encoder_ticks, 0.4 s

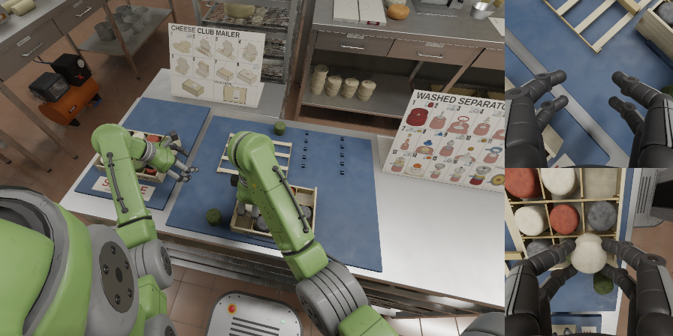R joints -42 -12 65 65 104 165 -32, 385 77 121, 1 -1 -100, -100 1 -1, 30, tips 19 -23 146, 18 23 146, -18 23 146, -18 -23 146. L joints 35 -26 74 61 77 -125 62, 484 318 109, 38 -39 -84, -71 -70 0, 55, tips 19 35 147, 18 -36 147, -18 -36 147, -18 36 147. Torso joints 768. Base. Head 12 56. Camera 102 17 743, 55 11 -83, 21 -98 0
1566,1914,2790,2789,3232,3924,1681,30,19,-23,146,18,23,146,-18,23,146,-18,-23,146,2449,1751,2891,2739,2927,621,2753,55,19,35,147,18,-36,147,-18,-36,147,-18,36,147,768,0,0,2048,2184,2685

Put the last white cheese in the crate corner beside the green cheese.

1523,1921,2766,2803,3239,3926,1721,15,19,-19,145,18,18,145,-18,18,145,-18,-18,145,2448,1751,2890,2739,2926,622,2753,55,19,36,147,18,-35,147,-18,-35,147,-18,35,147,768,0,0,2048,2185,2685
